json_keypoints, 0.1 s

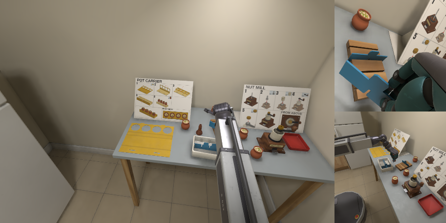R 757 -85 919, -2 -1 -100, 79 -61 0, 0, tips 15 40 122, 23 54 121, 6 53 123, -8 28 65, -16 31 56. Camera 40 179 1577, 79 7 -61, 9 -100 0
{"arm": {"points": [759.1, -83.0, 1039.3, 749.3, -78.6, 919.4, 765.1, -90.9, 919.3], "thumb": [15.2, 39.7, 121.7], "index": [23.2, 54.0, 120.7], "middle": [6.3, 52.6, 122.8], "ring": [-8.1, 28.3, 65.1], "little": [-16.4, 30.6, 56.1]}}

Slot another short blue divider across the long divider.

{"arm": {"points": [729.9, -59.3, 1039.3, 719.8, -54.6, 919.4, 730.7, -71.9, 919.5], "thumb": [16.2, 51.5, 116.8], "index": [22.2, 49.5, 119.1], "middle": [5.6, 45.4, 119.2], "ring": [-8.3, 28.4, 63.6], "little": [-15.8, 30.6, 56.5]}}
